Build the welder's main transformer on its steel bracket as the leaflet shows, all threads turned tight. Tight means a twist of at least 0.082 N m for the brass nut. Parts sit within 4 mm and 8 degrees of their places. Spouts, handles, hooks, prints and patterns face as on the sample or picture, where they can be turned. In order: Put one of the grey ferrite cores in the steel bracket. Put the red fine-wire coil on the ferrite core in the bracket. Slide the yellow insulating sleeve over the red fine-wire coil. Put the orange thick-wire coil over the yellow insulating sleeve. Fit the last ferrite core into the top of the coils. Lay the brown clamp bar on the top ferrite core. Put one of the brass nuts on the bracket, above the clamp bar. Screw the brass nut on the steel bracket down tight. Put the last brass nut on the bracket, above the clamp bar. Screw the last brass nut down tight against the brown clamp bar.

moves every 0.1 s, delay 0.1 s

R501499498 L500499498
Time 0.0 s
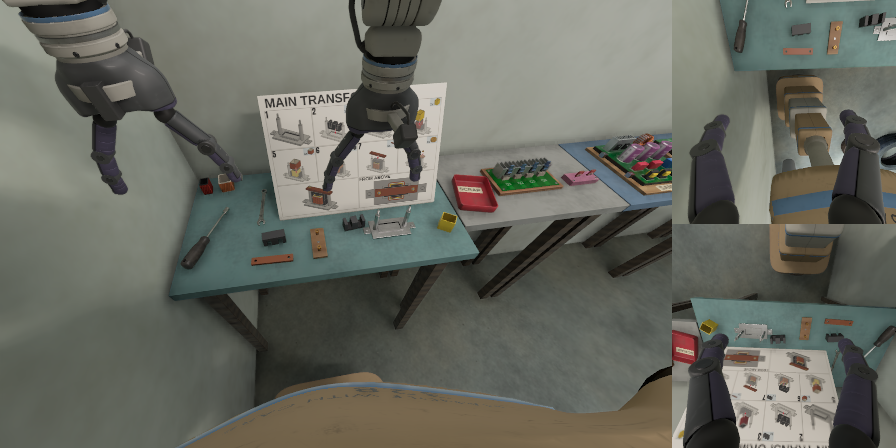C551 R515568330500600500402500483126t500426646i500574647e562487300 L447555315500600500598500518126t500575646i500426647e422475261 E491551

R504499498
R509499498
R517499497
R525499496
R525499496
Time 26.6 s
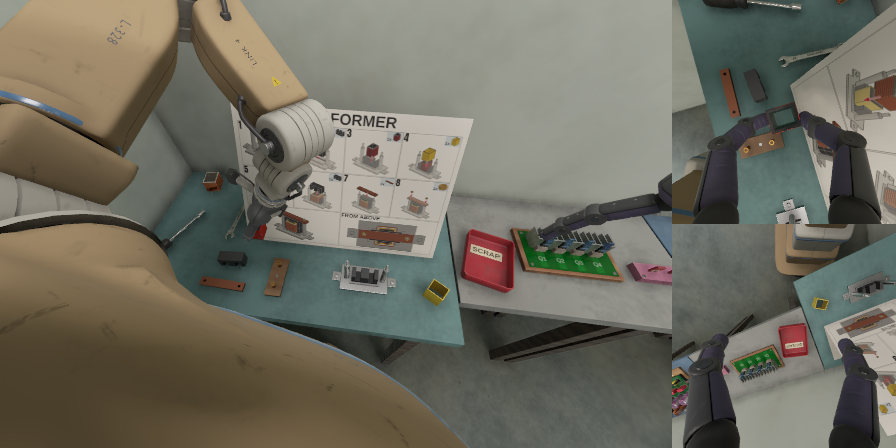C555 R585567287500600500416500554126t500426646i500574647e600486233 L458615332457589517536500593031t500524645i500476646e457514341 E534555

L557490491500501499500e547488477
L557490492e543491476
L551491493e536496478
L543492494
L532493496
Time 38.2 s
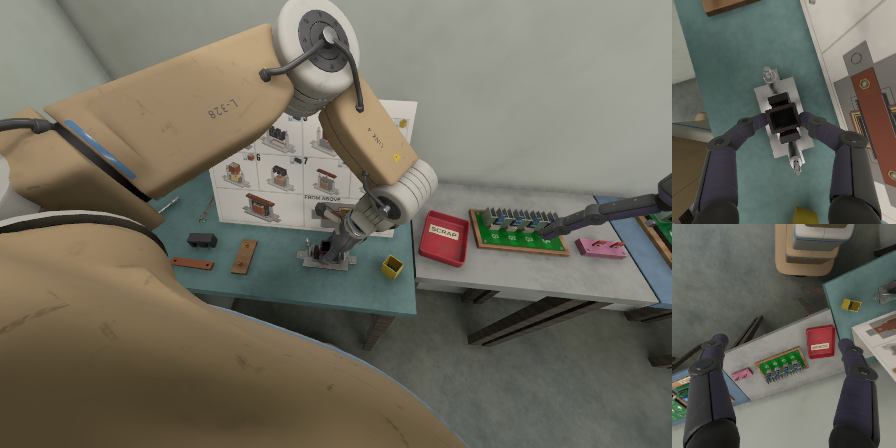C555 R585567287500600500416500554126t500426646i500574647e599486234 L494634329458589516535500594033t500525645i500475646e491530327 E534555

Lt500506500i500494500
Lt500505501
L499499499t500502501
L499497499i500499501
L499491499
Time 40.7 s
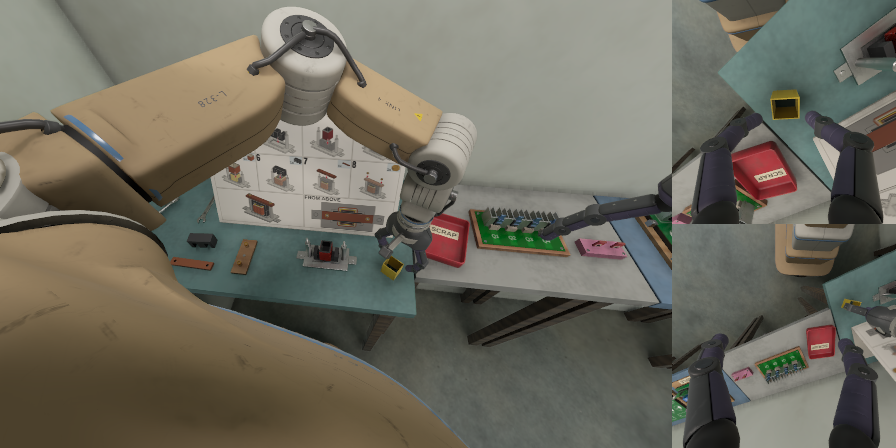C555 R585567287500600500416500554126t500426646i500574647e599486233 L535629319500600500424500566050t500533646i500467647e489533329 E534555

hold
hold
L497504499500499500500
L497510500e502506499
L497516500500498500500e504509498
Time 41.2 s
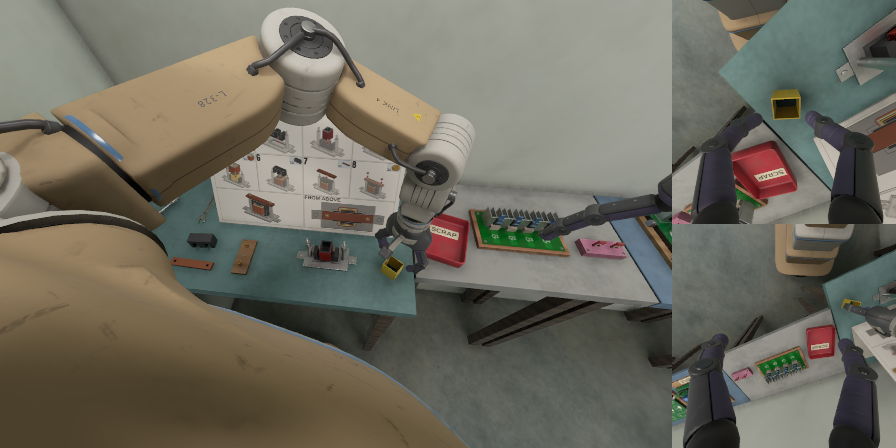C555 R585567287500600500416500554126t500426646i500574647e599486234 L535629319500600500424500565050t500533646i500467647e489534330 E534555

L498518500
L498515499
L498510499
L499504499
hold
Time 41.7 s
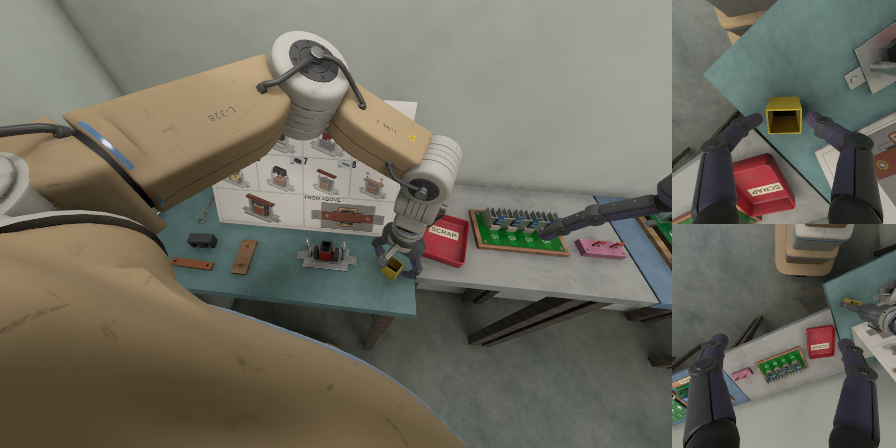C555 R585567287500600500416500554126t500426646i500574647e599486234 L534638319500600499423500564050t500533646i500467647e489538329 E534555

hold
Lt500495500i500505500
hold
Lt500495500i500505500
Lt500495500i500506500
Lt500495500i500506500
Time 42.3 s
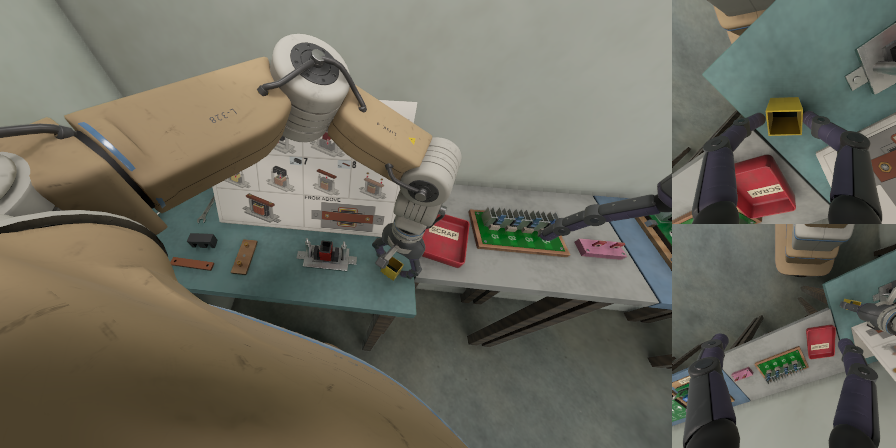C555 R585567287500600500416500554126t500426646i500574647e599486234 L534638319500600500423500564041t500529646i500471647e490539329 E534555

Lt500495500i500506500
Lt500498499i500504499
Lt500495498i500509497
Lt500492497i500513496
hold
Lt500491498
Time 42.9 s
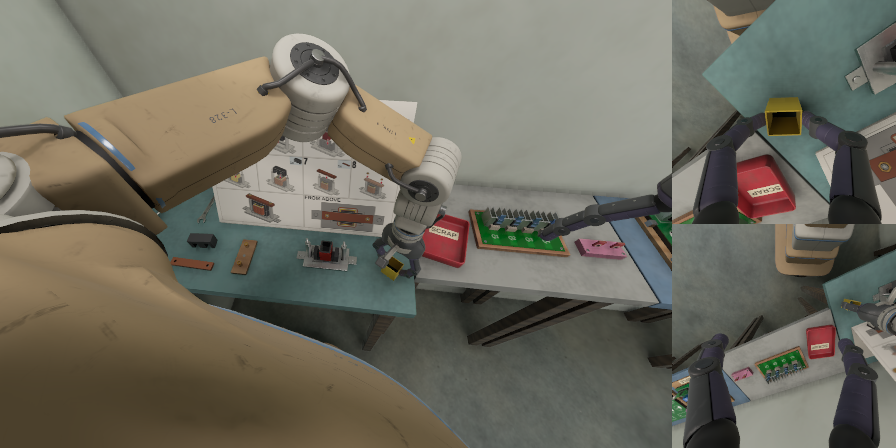C555 R585567287500600500416500554126t500426646i500574647e599486234 L534638319500600500423500564035t500526646i500474647e490539329 E534555

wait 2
L499492499
L499484499501501500500
L498473500501507500500
L497466500500514500500
L492464501500519500500
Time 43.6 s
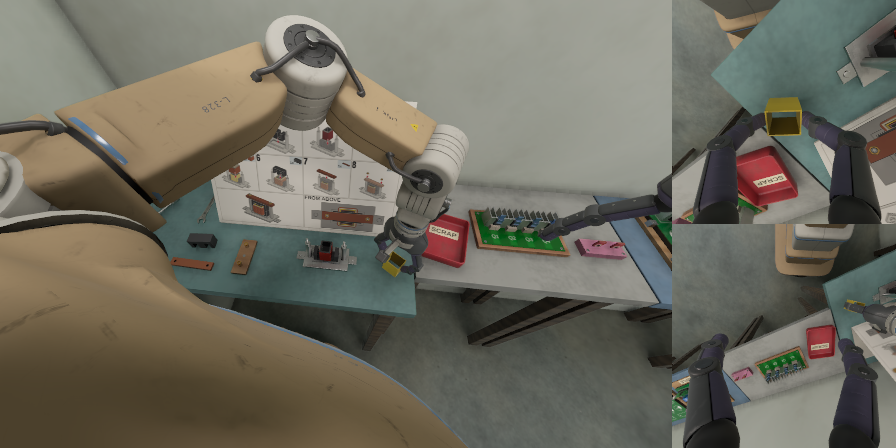C555 R585567287500600500416500554126t500426646i500574647e599486233 L534631319500600500427500569035t500526646i500474647e489535329 E534555

L486468502500519500500
L477472504500520500500
L470477507500519501500
L466481508500519501500e473481512
L465484508499519501500e471482511
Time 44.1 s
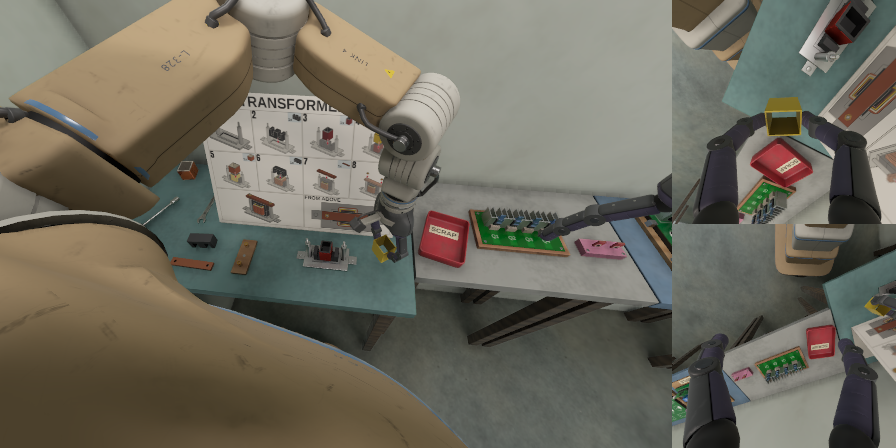C555 R585567287500600500416500554126t500426646i500574647e600486234 L525616322500600501455500589035t500526646i500474647e480522334 E534555

L463488507499519500500e468485511
L463492507500519500500
L463495508500519501500
L463498508500519501500
L463500508500518501500
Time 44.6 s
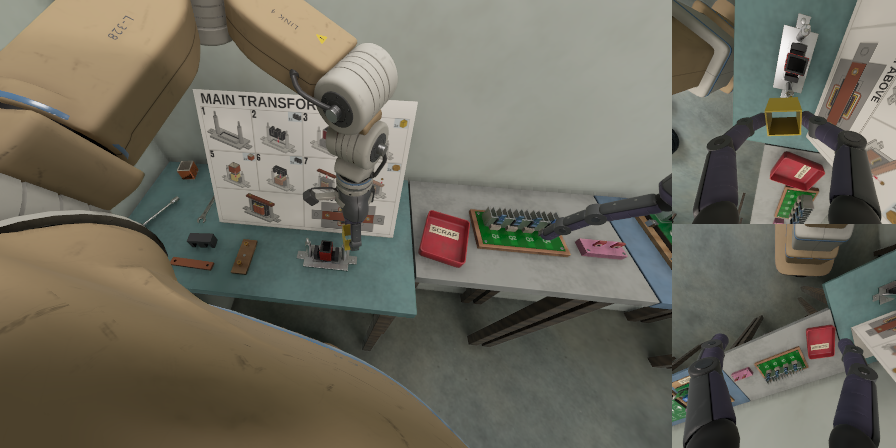C555 R585567287500600500416500554126t500426646i500574647e600486233 L506612326500600500488500599035t500526646i500474647e463515340 E534555

L466502507500516500500
L476510505500511500500
L487518502500507501500
L495518500
L500512499501501500500
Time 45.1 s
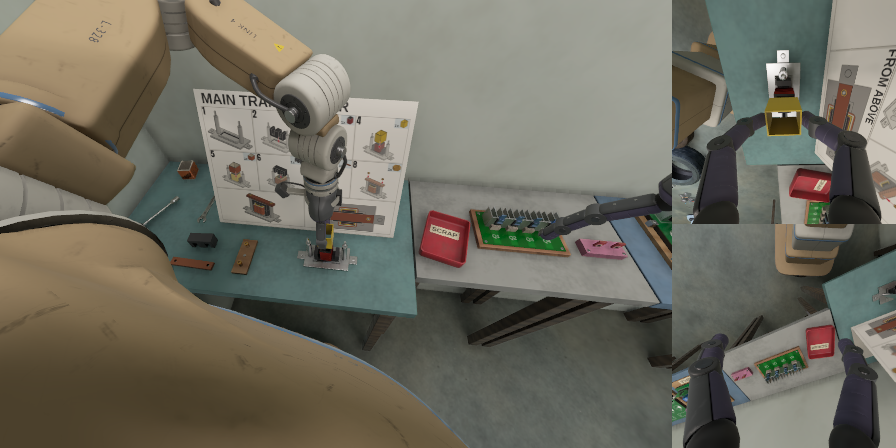C555 R585566287500600500416500554126t500426646i500574647e600486233 L494617329500600499510501600034t500526646i500474647e451517343 E534555

L500506498
hold
hold
L500498499
hold
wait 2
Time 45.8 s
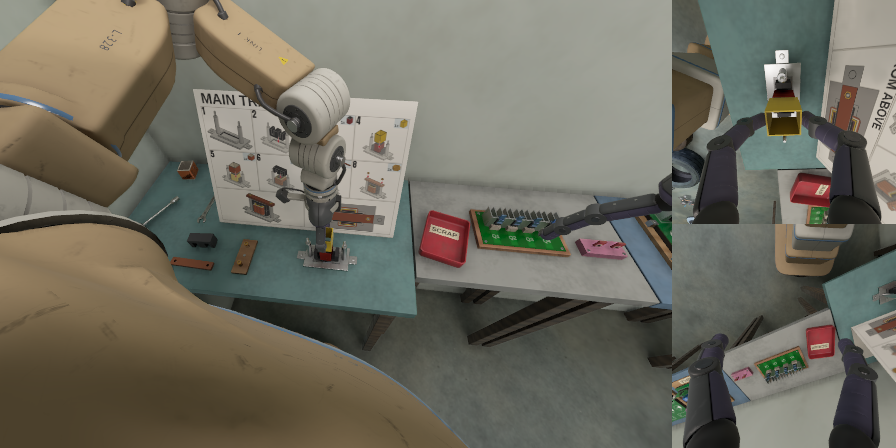C555 R585567287500600500416500554126t500426646i500574647e600486233 L493620329500600500510500600034t500526646i500474647e451520343 E534555

L501498498
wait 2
L500499499
hold
L499501499
L499504499
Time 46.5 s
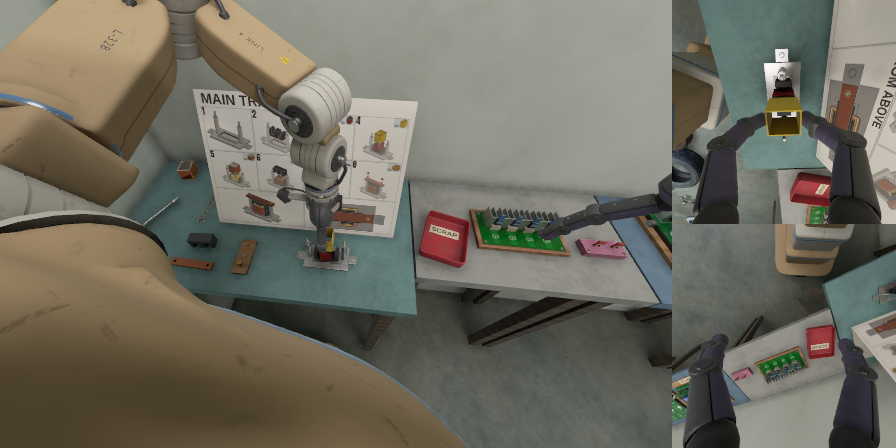C555 R585567287500600500416500554126t500426646i500574647e600486233 L494620329500600500510500600034t500526646i500474647e452520343 E534555

L500506499
L500505499
L500505499
L500505498
L500507498
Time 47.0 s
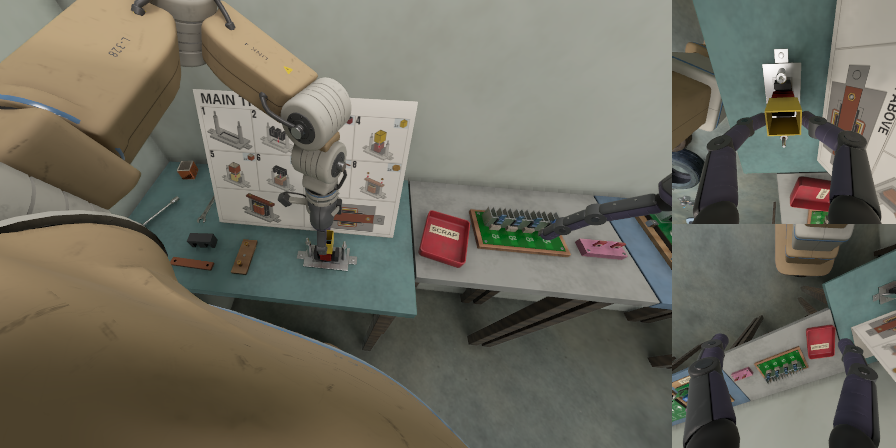C555 R585567287500600500416500554126t500426646i500574647e600486233 L494623329500600500510500600034t500526646i500474647e452522344 E534555

L500510499
L500513499e504508501
L499515498e507508500
L500514499e504510501
L500512499e502514501
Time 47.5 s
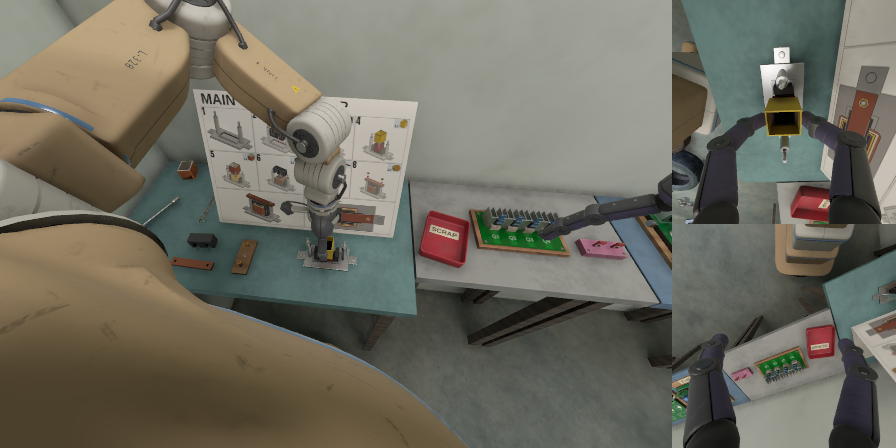C555 R585567287500600500416500554126t500426646i500574647e600486233 L494630329500600500510500600034t500526646i500474647e454526344 E534555

L500510499e500515501
L499507499e498514501
L499503499
hold
hold
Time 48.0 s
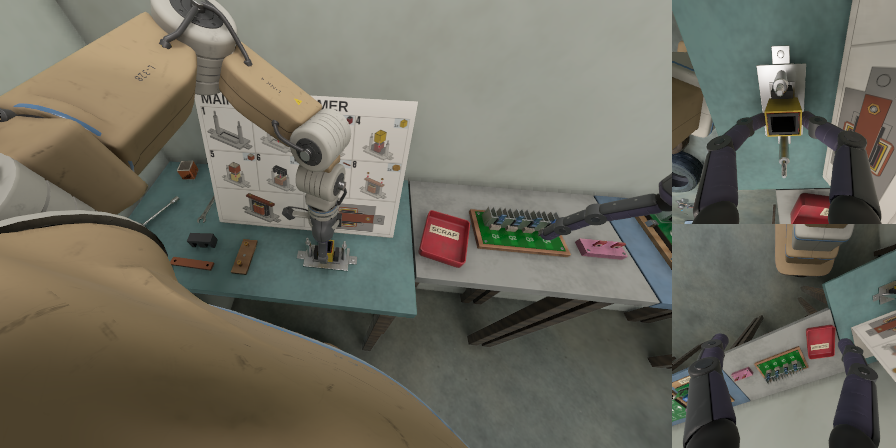C555 R585566287500600500416500554126t500426646i500574647e600486234 L494634329500600500510500600034t500526646i500475646e454532345 E534555

hold
R502499499 Lt500494498i500509498
R503499500 Lt500498500i500503500
L500495498t500501500i500499500
L500489498t500503500i500497500
L499477499t500505500i500495500
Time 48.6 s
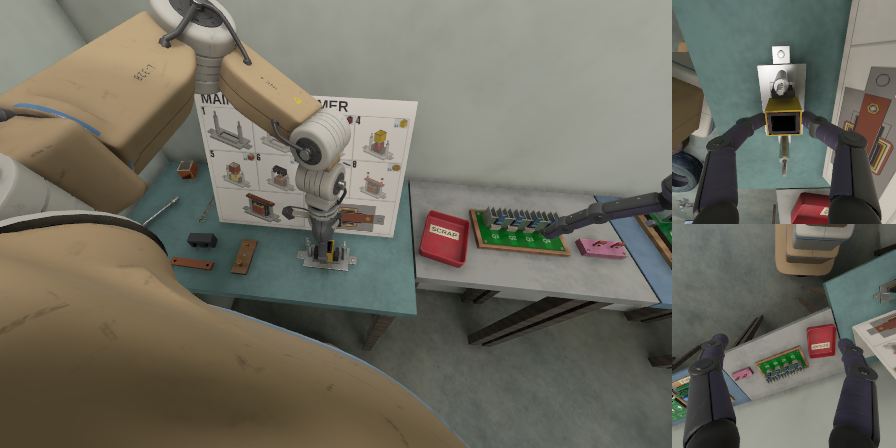C555 R586567287500600500416500554126t500426646i500574647e600486234 L494633329500600500510500600037t500527646i500473647e454531345 E534555

L499467499t500502500i500499500
L498464501t500507500i500493500
R500499498 L495468504501501500500t500509500i500491500
L489479511504504500500t500508500
L483490517506506499500i500495500
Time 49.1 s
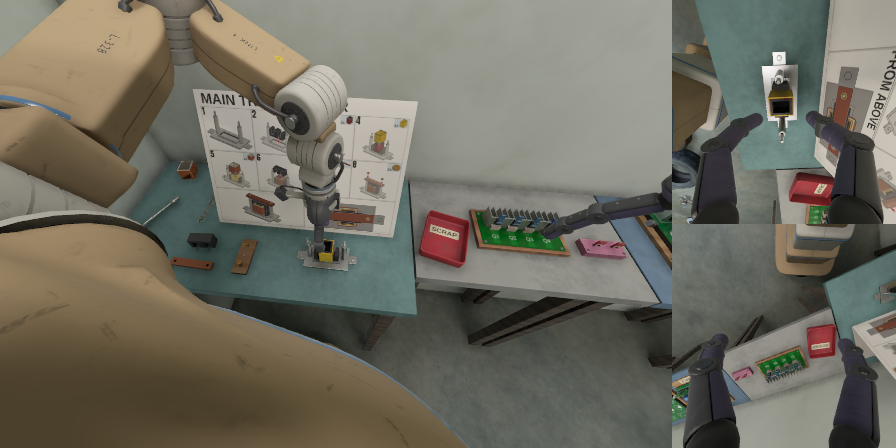C555 R586567287500600500416500554126t500426646i500574647e600486234 L492618330501600501511499599054t500536646i500465647e449522344 E534555

L480497520506506499500
L482500519506506499500
L486501514505504500500
L492500507503502500500
L497499503502501500500
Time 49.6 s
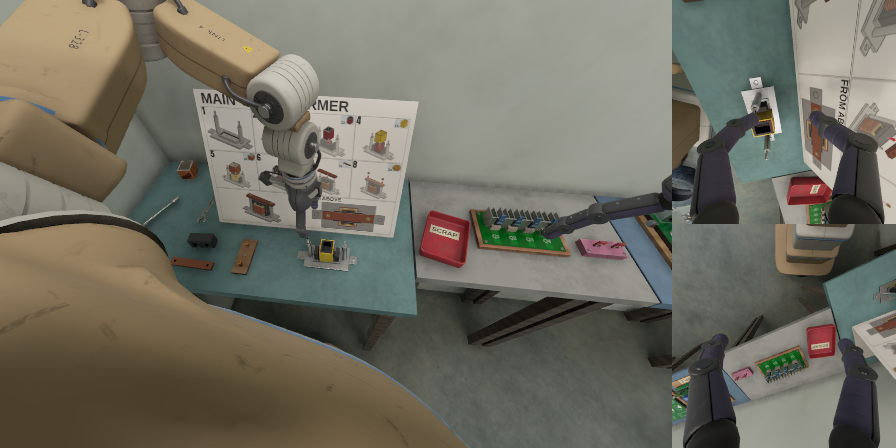C555 R586567287500600500416500554126t500426646i500574647e600486233 L484618340503599511520489597059t500538646i500462647e439521344 E534555

hold
hold
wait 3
R500499497
hold
hold
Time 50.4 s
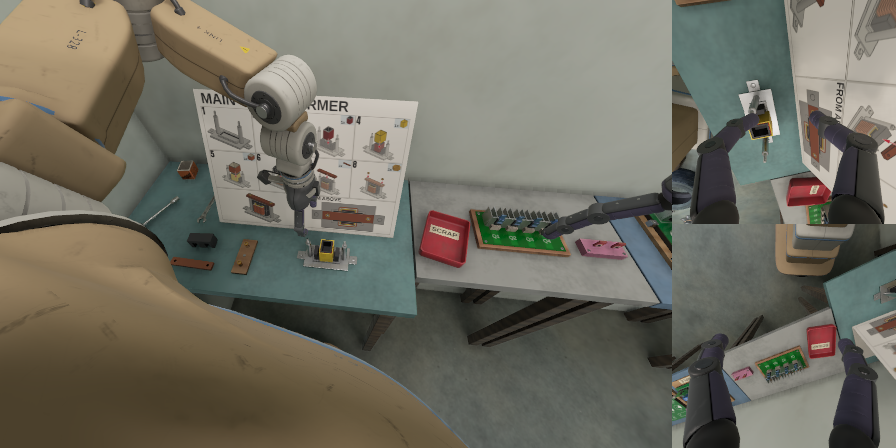C555 R586567287500600500416500554126t500426646i500574647e600486233 L484618340503599512521488597059t500538646i500462647e438521344 E534555

hold
B500503505
B498511519
R499499499 B496523537
B493532551
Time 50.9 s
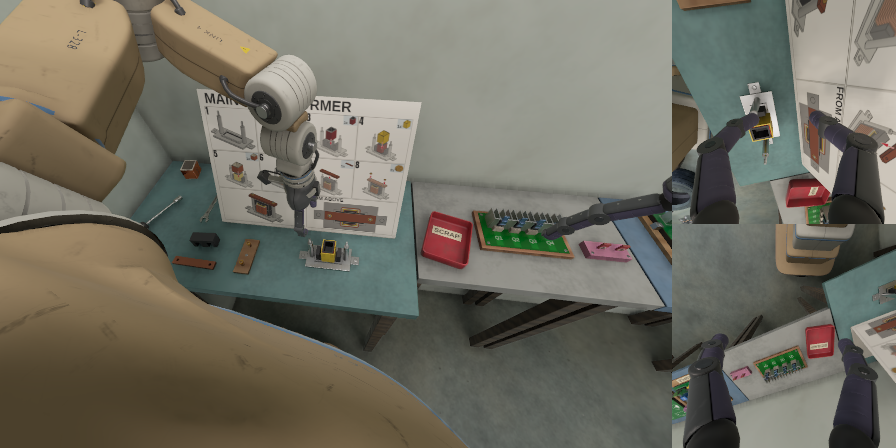C555 R586567287500600500416500554126t500426646i500574647e599486234 L483618341502599512521488597059t500538646i500462647e437521344 E534555

B493535557
R496498500 B493533554
B495526542
B497514523
hold
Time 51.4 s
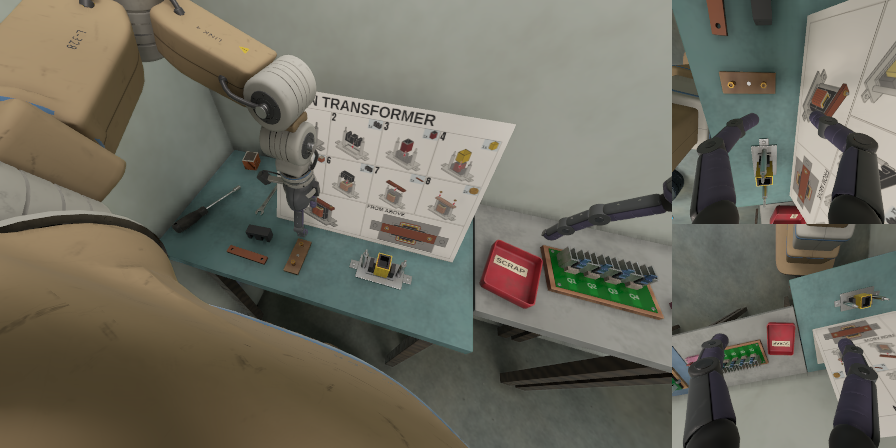C555 R587566286501600499416501554126t500426646i500574647e602486232 L484618340503599511520488597059t500538646i500462647e440521343 E534555

hold
hold
hold
hold
hold
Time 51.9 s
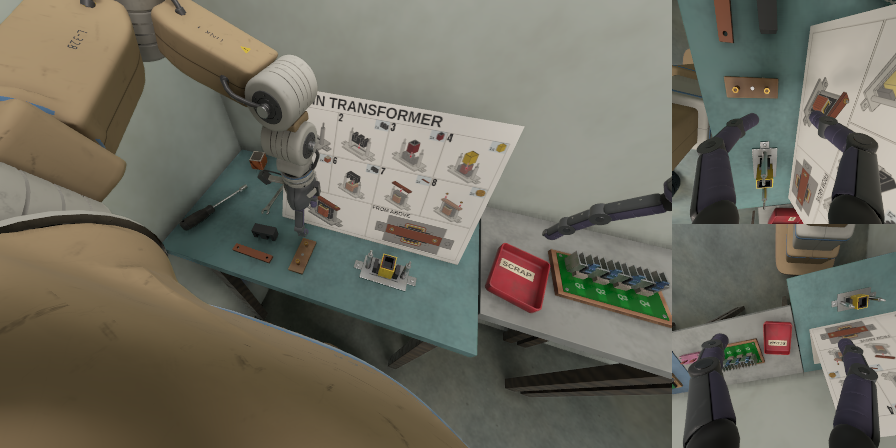C555 R586567287500600500416500554126t500426646i500574647e599486234 L483618341503599512521488597059t500538646i500462647e437521344 E534555

hold
hold
L495499501501500500500
L486500506503499500500
L473501513505498499500
